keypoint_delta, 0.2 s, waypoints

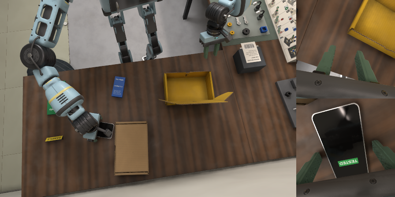R -240 993 116, -1 100 0, -16 0 -99, 100. L 310 877 463, 12 90 -41, -95 -1 -30, 40. Base. Camera 1008, 1 96 26, 100 -1 0

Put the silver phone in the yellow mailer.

R500505500 L500500500500500500500500500 B500500500
